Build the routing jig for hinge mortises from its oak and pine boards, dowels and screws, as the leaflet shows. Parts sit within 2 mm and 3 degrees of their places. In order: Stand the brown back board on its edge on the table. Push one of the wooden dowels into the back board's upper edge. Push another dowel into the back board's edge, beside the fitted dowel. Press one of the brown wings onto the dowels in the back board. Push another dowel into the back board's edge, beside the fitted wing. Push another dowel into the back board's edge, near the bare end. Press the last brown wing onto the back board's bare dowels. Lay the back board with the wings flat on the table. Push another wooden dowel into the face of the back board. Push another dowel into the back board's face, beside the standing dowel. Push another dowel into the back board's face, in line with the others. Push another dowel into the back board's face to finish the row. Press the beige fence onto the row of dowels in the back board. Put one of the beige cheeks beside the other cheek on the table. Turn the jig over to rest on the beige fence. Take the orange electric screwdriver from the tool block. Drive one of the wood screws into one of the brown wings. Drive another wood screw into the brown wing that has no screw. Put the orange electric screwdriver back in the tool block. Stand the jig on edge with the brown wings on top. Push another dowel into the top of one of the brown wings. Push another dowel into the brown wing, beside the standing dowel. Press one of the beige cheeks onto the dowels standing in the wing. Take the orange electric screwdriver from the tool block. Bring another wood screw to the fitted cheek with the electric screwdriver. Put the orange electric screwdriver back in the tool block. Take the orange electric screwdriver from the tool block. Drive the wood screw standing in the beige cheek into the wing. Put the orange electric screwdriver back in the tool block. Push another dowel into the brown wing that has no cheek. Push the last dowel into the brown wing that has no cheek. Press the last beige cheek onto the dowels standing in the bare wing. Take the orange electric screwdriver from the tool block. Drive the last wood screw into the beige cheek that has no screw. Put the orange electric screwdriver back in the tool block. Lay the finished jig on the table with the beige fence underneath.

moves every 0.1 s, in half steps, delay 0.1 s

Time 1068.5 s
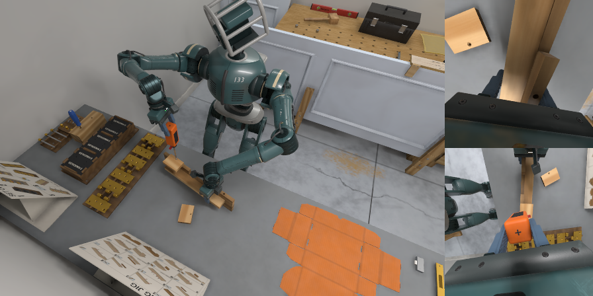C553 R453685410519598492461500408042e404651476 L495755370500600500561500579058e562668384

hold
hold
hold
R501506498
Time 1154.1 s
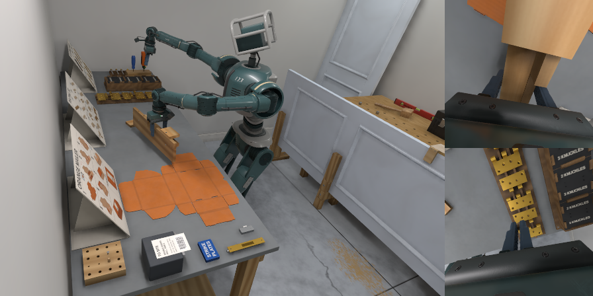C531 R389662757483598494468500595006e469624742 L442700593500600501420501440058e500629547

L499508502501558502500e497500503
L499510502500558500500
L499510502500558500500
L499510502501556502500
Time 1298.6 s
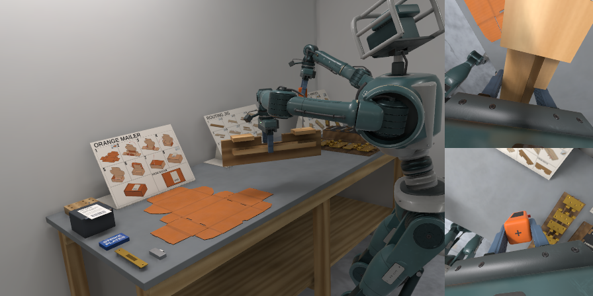C514 R598556741477597501507500600042e657539693 L538596619500600499483501599058e543538544

B499510508
B499510508
B499511507
B499510507
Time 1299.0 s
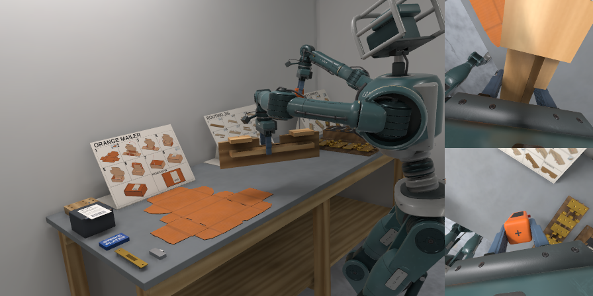C514 R593556736477597501505500600042e653539689 L535596612500600499481501598058e542538538

B499509507
B499508506
B500507505
B500505504
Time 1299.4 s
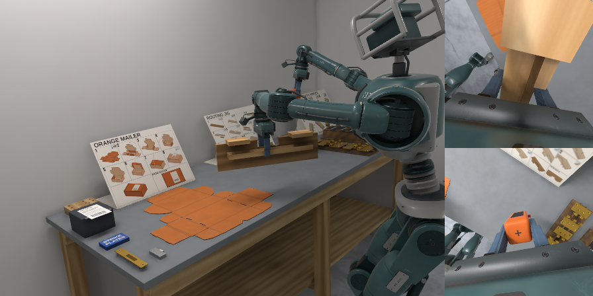C514 R589556731477597501503500600042e649539685 L533596606500600499479501598058e541538532

B500504503
hold
hold
B500501501
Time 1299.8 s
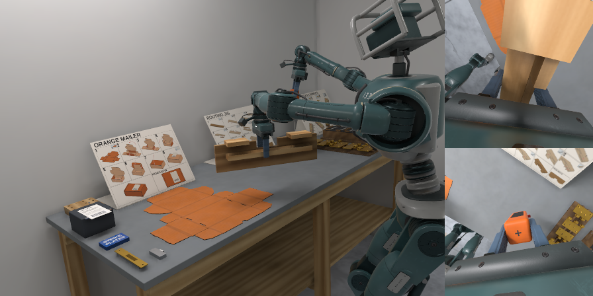C514 R586556729477597500502500600042e647539684 L532596603500600499478501598058e541538529

B500503502
B499505503
B499506504
B499507506
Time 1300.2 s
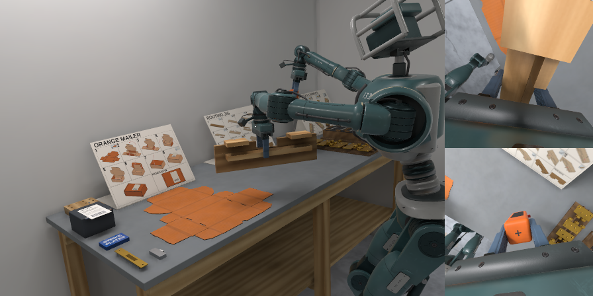C514 R585557728477597500502500600042e646539683 L531596602500600499478501597058e541538528

B500508506
B499510507
B499510507
B499510508
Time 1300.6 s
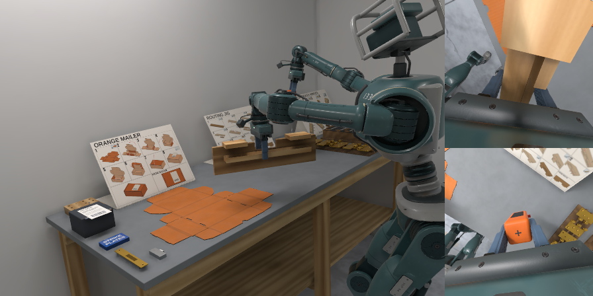C514 R582557724477597500500500600042e643539680 L530596598500600499476501597058e540538523

B499510508
B499511507
B499510507
B500509507
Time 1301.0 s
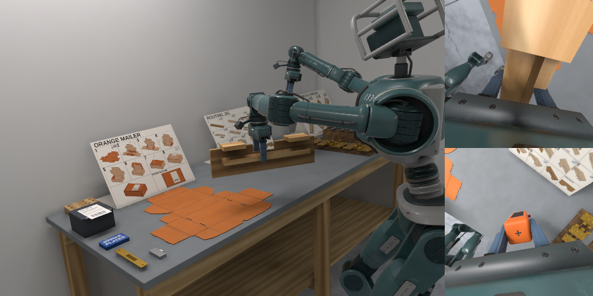C514 R576557718477597499498500600042e639539675 L527596590500600499474501597058e540538516

B500508506
B499507505
B499506504
B500505503
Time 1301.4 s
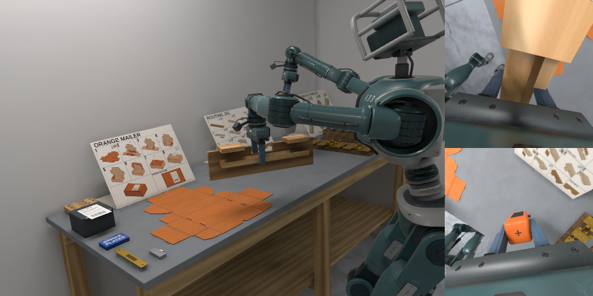C514 R572557713477597499496500600042e636539672 L526596584500600499472501596058e539538511

B500503502
hold
B500501501
B500502502
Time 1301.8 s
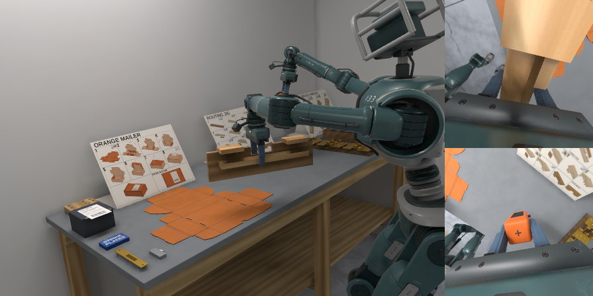C514 R570557711477597499495500600042e635539670 L525596582500600499471501596058e539538509

B500504503
B499505504
B499507505
B499508506
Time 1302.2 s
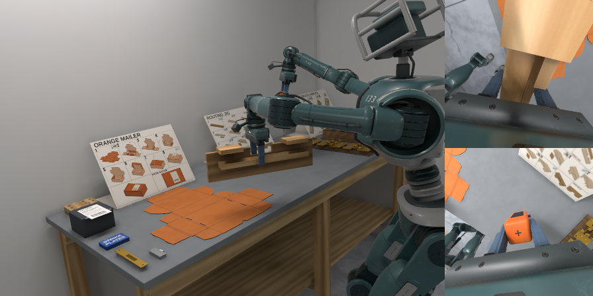C514 R569557709477597498494500600042e633539669 L524596580500600499471501596058e539538507

B500509506
B499510507
B499511508
B499511508
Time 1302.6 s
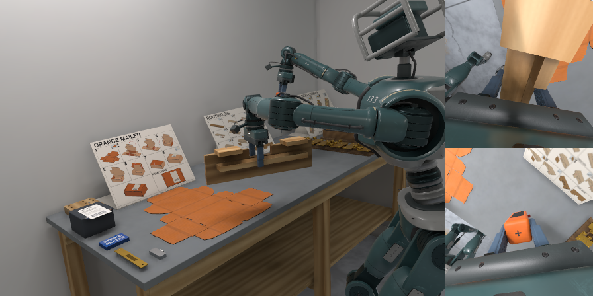C514 R565557705477597498493500600042e630539665 L523596575500600499469501595058e539538501

B499510507
B499510507
B499509507
B500509507
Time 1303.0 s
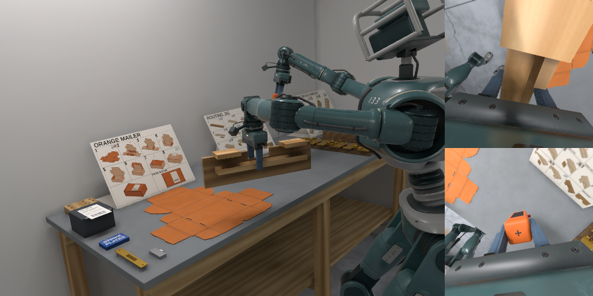C514 R560557698477597498490500600042e626539661 L521596567500600499467501594058e539538494

B500508506
B500507505
B499505503
B499503502
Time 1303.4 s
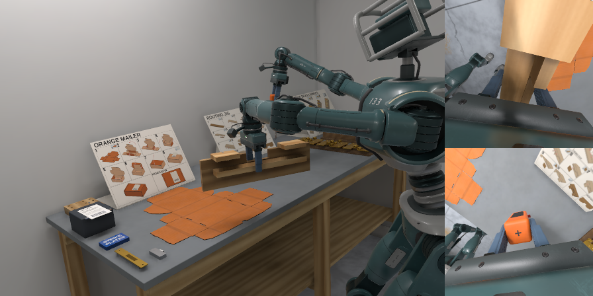C514 R556556693477597497489500599042e623539657 L520596561500600499465501594058e538538489

hold
B500501502
B500504503
B500509506
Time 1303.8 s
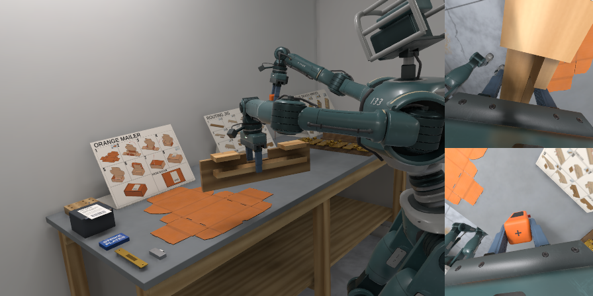C514 R555557692477597497488500599042e622539656 L520596560500600499465501594058e539538488

B499513509
B499515511
B499515511
B499514510
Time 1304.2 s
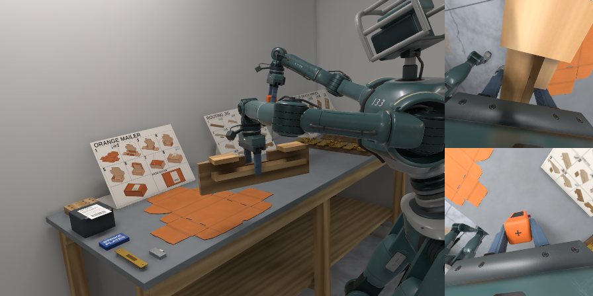C514 R551556685477597496486500599042e619539651 L518596552500600499462501593058e539538481

B499511508
B499508506
hold
hold
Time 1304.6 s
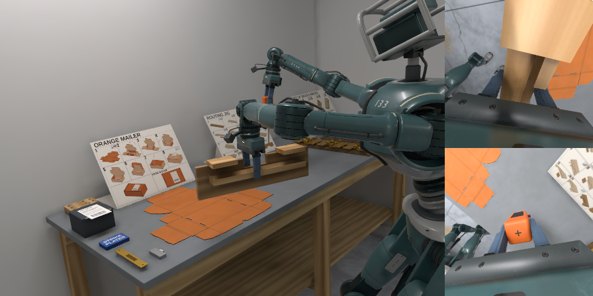C514 R546556678477597496483500599042e615539645 L516596544500600499460501592058e539538473

B502500501
B503501502
B505501504
B506501505
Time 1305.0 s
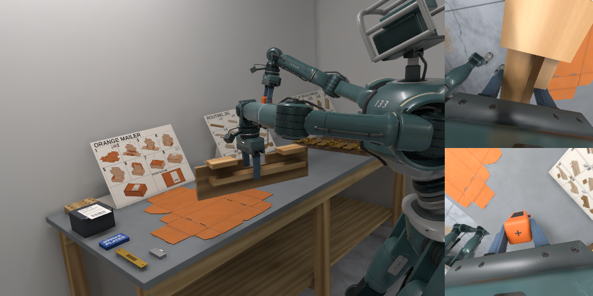C514 R545557678477597496483500599042e613539645 L516596544500600499460501592058e539538473

B507501505
B508502505
B509502506
B510502507
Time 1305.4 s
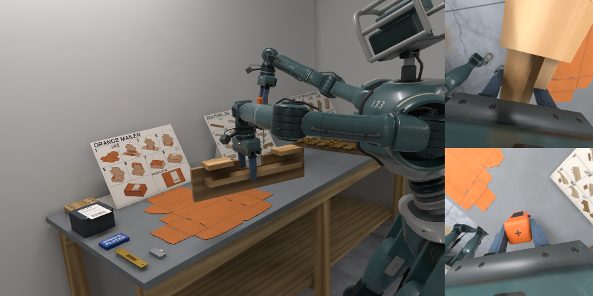C514 R539557676477597495481500598042e609539645 L512596542500600499459501591058e536538471

B510502507
B510502507
B511502508
B511502508
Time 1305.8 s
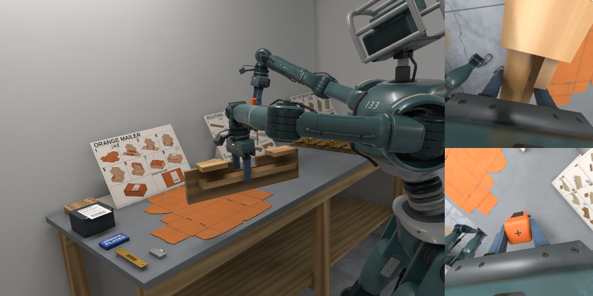C514 R532557674478597495479500598042e602539644 L508596539500600499457501590058e533538469

B510502507
B509501506
B508501506
B507501506
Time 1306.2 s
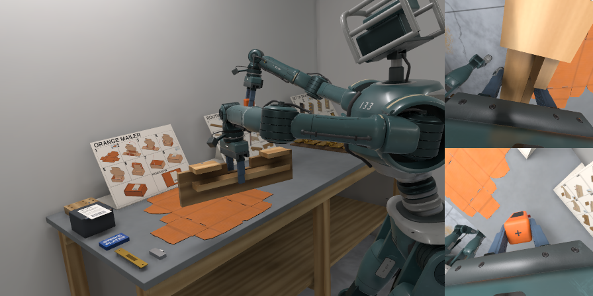C514 R524557672478597495477500597042e594539643 L503596537500600499455501589058e529538467

B507502505
B506501504
B504501502
B502500501
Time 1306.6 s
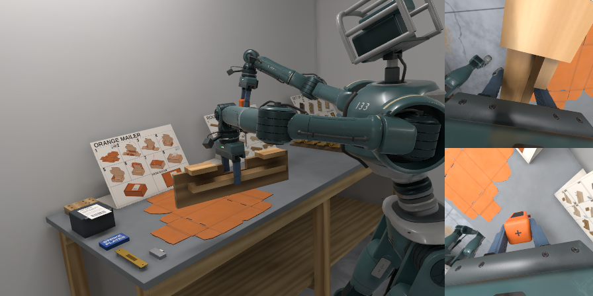C514 R519556670478597494476500597042e590539643 L500596535500600499454501589058e527538465

hold
B501500501
hold
B503501502
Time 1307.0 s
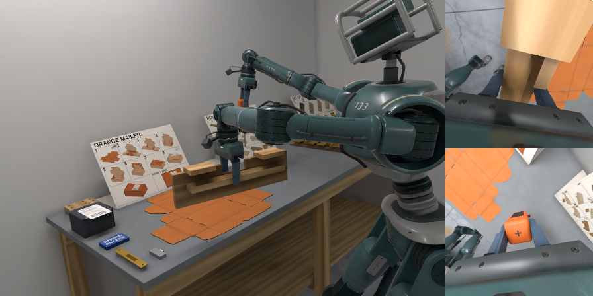C514 R518557670478597494476500597042e589539643 L499596534500600499453501588058e527538465

B504501503
B506501504
B507501505
B508501505
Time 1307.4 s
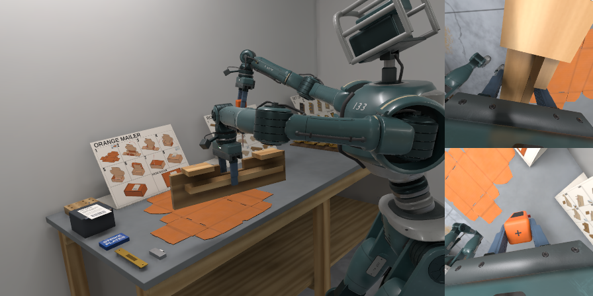C514 R515556669478597494475500597042e586539642 L497596533500600499453501588058e525538464

B508502506
B509502506
B509502507
B510502507
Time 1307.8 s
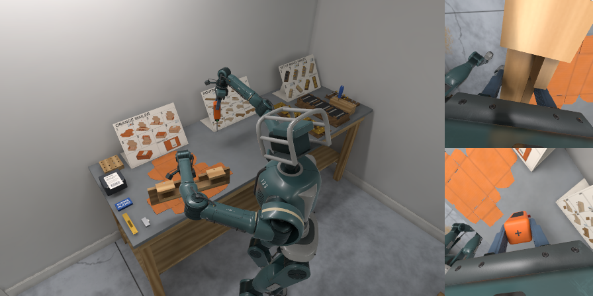C539 R486735631477597497487500599042e554717596 L452775499500600499464501593058e472717427

B510502508
B511502508
B511502508
B511502507
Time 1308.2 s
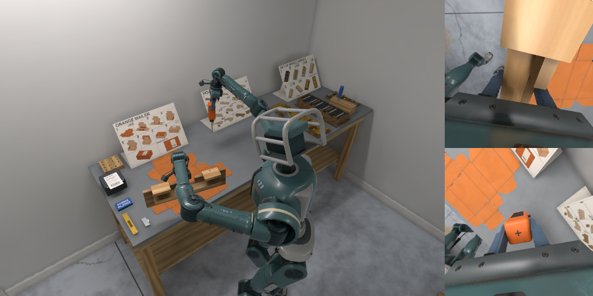C539 R479735629477597496485500599042e546717596 L448775497500600499462501592058e468717425

B510502507
B510501507
B509501507
B509502506
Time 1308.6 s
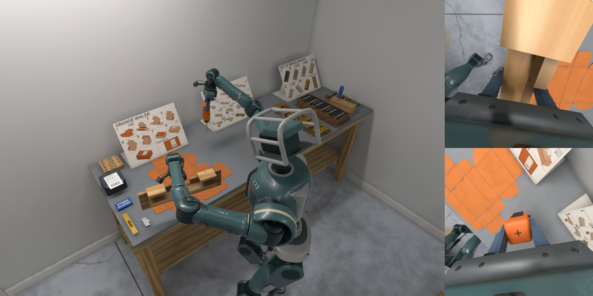C539 R471735628477597496483500599042e539717595 L442775494500600499460501592058e465717423

B508502505
B507501505
B506501505
B505501504
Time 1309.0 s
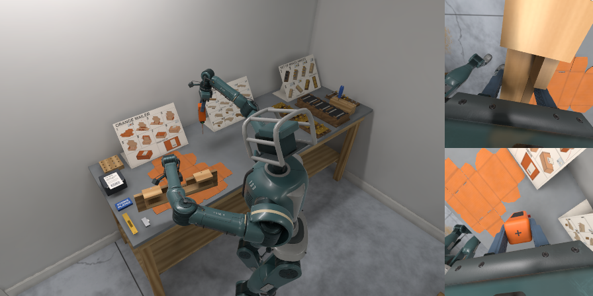C539 R464735626477597495481500598042e533717595 L438775492500600499458501591058e462717421

B504501502
B503500502
hold
hold
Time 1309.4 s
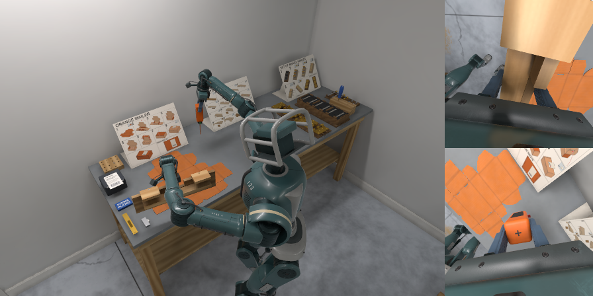C539 R461735625478597495480500598042e530717595 L436775491500600499457501590058e460717420

B501501500
B502501501
B504501503
B505501504
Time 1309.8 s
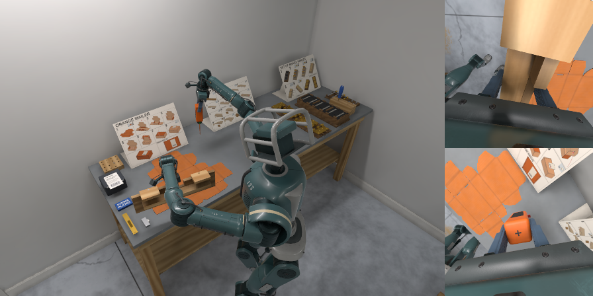C539 R460735625477597495480500598042e530717594 L435775490500600499457501590058e460717420

B506501504
B507501504
B508501505
B508502506
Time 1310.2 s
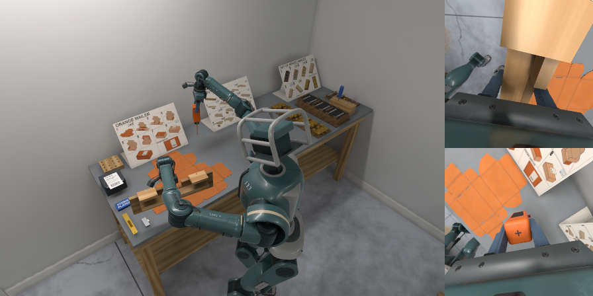C539 R456735623478597495479500598042e526717594 L432775489500600499456501590058e458717419

B509502507
B510502507
B510502507
B510502507
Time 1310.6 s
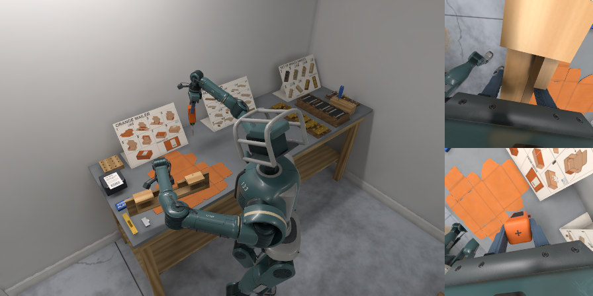C539 R449735621478597494477500597042e519717593 L428775486500600499454501589058e455717417

B511502508
B511502508
B511502508
B510502507
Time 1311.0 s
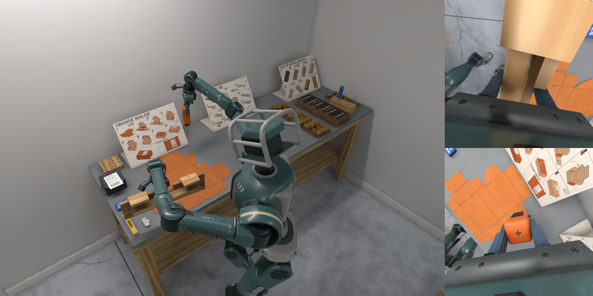C539 R440735619478597494475500597042e512717592 L423775483500600499452501588058e452717414

B510502507
B509501506
B508501506
B508501506
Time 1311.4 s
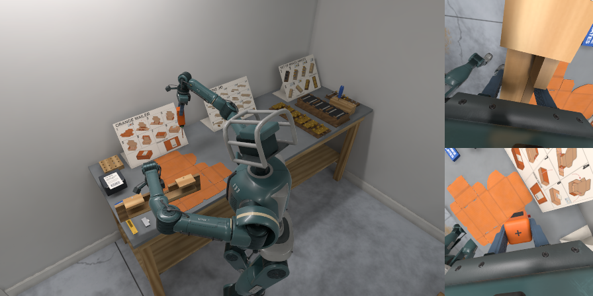C539 R433735616478597494473500596042e505717591 L418775480500600499451501587058e448717412

B507502505
B506501504
B505501503
B504501503
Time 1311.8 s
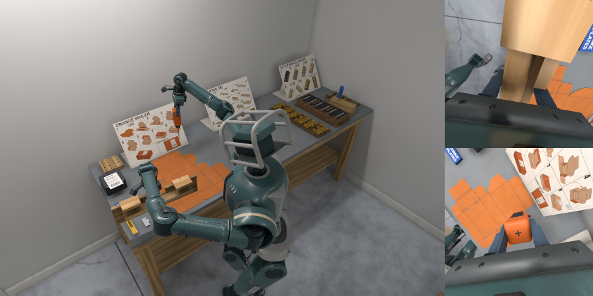C539 R428735614478597493471500596042e500717590 L415775478500600499449501586058e446717410

hold
B501500501
hold
B502500501
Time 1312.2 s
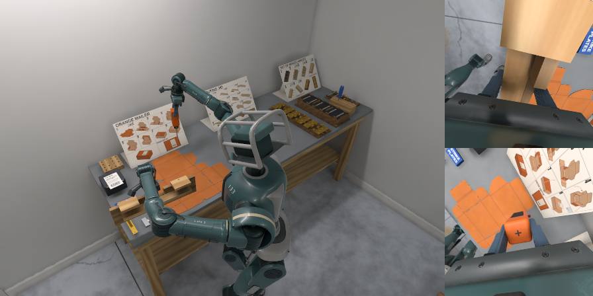C539 R426735613478597493471500596042e498717590 L414775477500600499449501586058e445717410

B503500502
B504501503
B505501503
B506501504
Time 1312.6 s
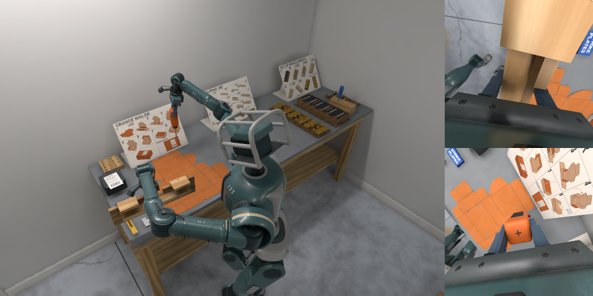C539 R424735613478597493470500595042e496717589 L412775476500600499448501586058e444717409

B507501505
B508502506
B508502506
B509502506
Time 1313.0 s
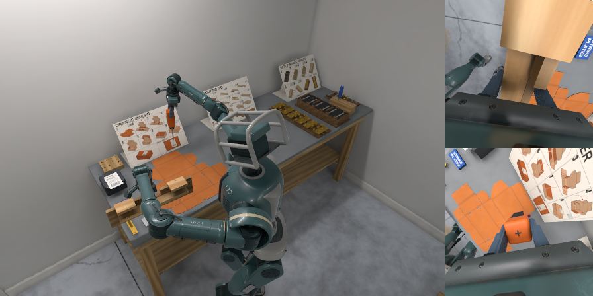C539 R420735611478597493469500595042e492717588 L410775475500600499447501585058e442717407

B510502507
B511502507
B511502508
B511502508
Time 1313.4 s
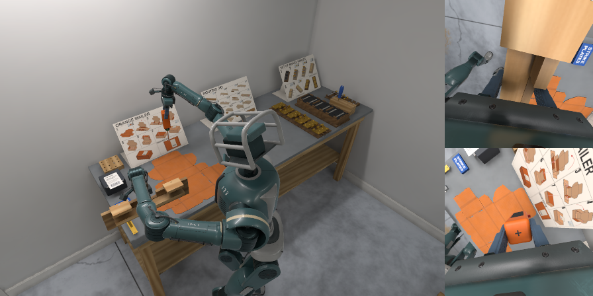C539 R412735608478597492467500594042e485717587 L405775471500600499446501584058e439717405

B510502508
B510502507
B510502507
B510501507
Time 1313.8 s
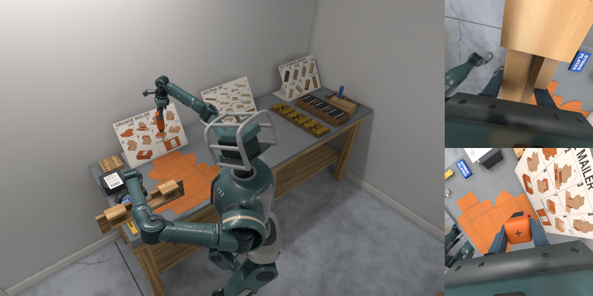C539 R405735604479597492465500594042e478717585 L401775468500600499444501583058e436717402

B509501506
B508501506
B507502505
B507502505
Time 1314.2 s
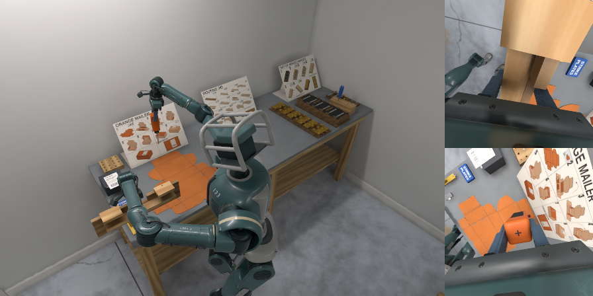C539 R398735602479597491463500593042e471717584 L397775465500600499442501582058e433717400

B506501504
B505500503
B503500502
B502501501
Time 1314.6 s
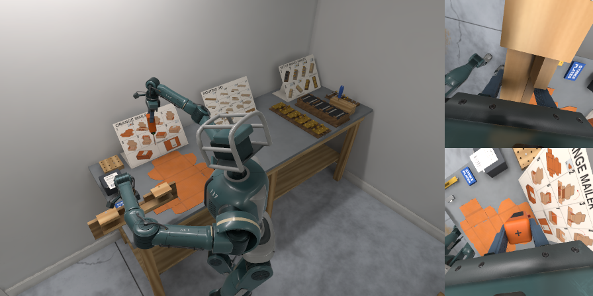C539 R393735599479597491462500593042e467717582 L394775462500600499441501581058e431717398

hold
B501500501
B501500502
B503500502
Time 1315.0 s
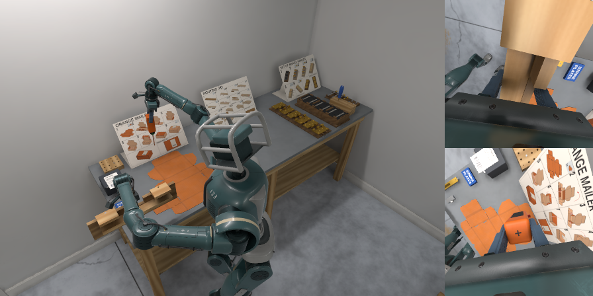C539 R392735598479597491462500592042e467717582 L393775462500600499441501581058e431717398

B504501502
B505501503
B506501505
B508501506
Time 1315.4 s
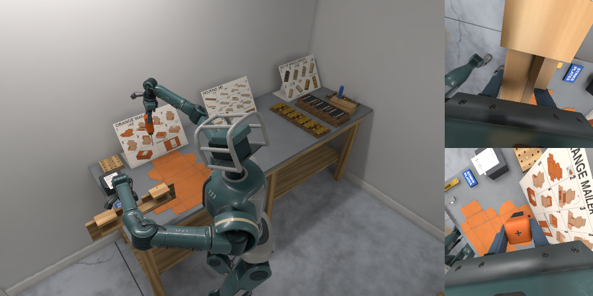C539 R390735597479597491461500592042e464717581 L392775461500600499440501580058e430717397

B509502506
B509502506
B509502506
B510502507
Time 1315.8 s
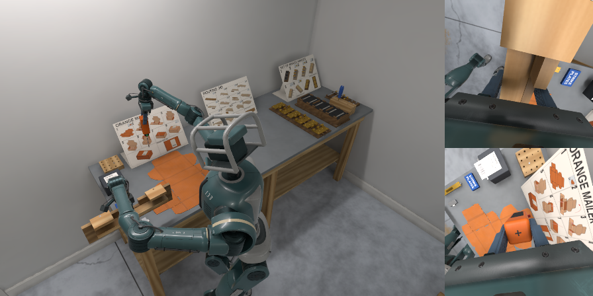C539 R384735594479597490460500591042e459717580 L388775458500600499439501579058e428717394

B510502507
B510502508
B511502508
B511502508
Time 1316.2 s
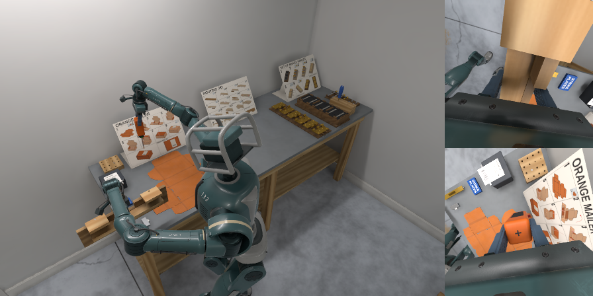C539 R377735590479597490458500591042e452717577 L384775454501600499437501578058e425717391

B511502507
B510502507
B510502507
B509501506
